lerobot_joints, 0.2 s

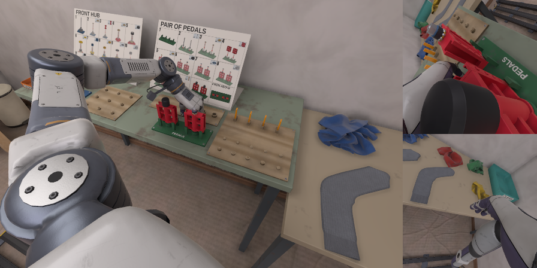R joints 62 101 -41 120 -89 71 -156, 425 -440 254, 0 0 -100, 100 0 0, 96, tips 15 -12 123, 21 106 124, 4 106 125, -13 107 122, -28 104 102. L joints 88 81 -110 76 136 -60 -102, 481 518 5, 16 5 -99, -28 96 0, 23, tips 16 -20 106, 17 -73 107, 6 -43 74, -10 -40 66, -22 -39 59. Torso joints 677. Base. Head 47 46. Camera 105 59 534, 47 51 -72, 74 -68 0
{"right_j1.pos": 61.9, "right_j2.pos": 100.8, "right_j3.pos": -41.1, "right_j4.pos": 120.2, "right_j5.pos": -89.3, "right_j6.pos": 71.5, "right_j7.pos": -155.8, "right_grip.pos": 100, "right_thumb_x.pos": 15.0, "right_thumb_y.pos": -12.0, "right_thumb_z.pos": 123.1, "right_index_x.pos": 21.1, "right_index_y.pos": 105.6, "right_index_z.pos": 124.2, "right_middle_x.pos": 4.0, "right_middle_y.pos": 106.3, "right_middle_z.pos": 125.3, "right_ring_x.pos": -12.5, "right_ring_y.pos": 106.7, "right_ring_z.pos": 121.6, "right_little_x.pos": -28.1, "right_little_y.pos": 104.4, "right_little_z.pos": 102.2, "left_j1.pos": 88.1, "left_j2.pos": 81.3, "left_j3.pos": -109.7, "left_j4.pos": 75.6, "left_j5.pos": 136.5, "left_j6.pos": -60.0, "left_j7.pos": -102.1, "left_grip.pos": 24, "left_thumb_x.pos": 16.4, "left_thumb_y.pos": -20.3, "left_thumb_z.pos": 106.3, "left_index_x.pos": 16.6, "left_index_y.pos": -73.3, "left_index_z.pos": 107.5, "left_middle_x.pos": 6.5, "left_middle_y.pos": -43.4, "left_middle_z.pos": 74.0, "left_ring_x.pos": -9.7, "left_ring_y.pos": -40.5, "left_ring_z.pos": 66.1, "left_little_x.pos": -21.7, "left_little_y.pos": -38.6, "left_little_z.pos": 59.2, "t1.pos": 677.0, "forward.pos": 0.0, "left.pos": 0.0, "turn_left.pos": 0.0, "pan.pos": 47.4, "tilt.pos": 45.8}

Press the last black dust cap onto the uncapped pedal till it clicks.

{"right_j1.pos": 61.9, "right_j2.pos": 100.9, "right_j3.pos": -41.1, "right_j4.pos": 120.3, "right_j5.pos": -89.2, "right_j6.pos": 71.4, "right_j7.pos": -155.9, "right_grip.pos": 100, "right_thumb_x.pos": 14.9, "right_thumb_y.pos": -12.0, "right_thumb_z.pos": 123.1, "right_index_x.pos": 21.1, "right_index_y.pos": 105.6, "right_index_z.pos": 124.3, "right_middle_x.pos": 3.9, "right_middle_y.pos": 106.3, "right_middle_z.pos": 125.3, "right_ring_x.pos": -12.6, "right_ring_y.pos": 106.7, "right_ring_z.pos": 121.6, "right_little_x.pos": -28.2, "right_little_y.pos": 104.3, "right_little_z.pos": 102.2, "left_j1.pos": 88.1, "left_j2.pos": 81.4, "left_j3.pos": -109.6, "left_j4.pos": 75.7, "left_j5.pos": 136.4, "left_j6.pos": -60.0, "left_j7.pos": -102.1, "left_grip.pos": 17, "left_thumb_x.pos": 17.3, "left_thumb_y.pos": -25.3, "left_thumb_z.pos": 106.3, "left_index_x.pos": 17.6, "left_index_y.pos": -68.3, "left_index_z.pos": 107.5, "left_middle_x.pos": 6.5, "left_middle_y.pos": -43.4, "left_middle_z.pos": 74.1, "left_ring_x.pos": -9.7, "left_ring_y.pos": -40.5, "left_ring_z.pos": 66.2, "left_little_x.pos": -21.5, "left_little_y.pos": -38.6, "left_little_z.pos": 59.3, "t1.pos": 677.0, "forward.pos": 0.0, "left.pos": 0.0, "turn_left.pos": 0.0, "pan.pos": 47.4, "tilt.pos": 45.8}
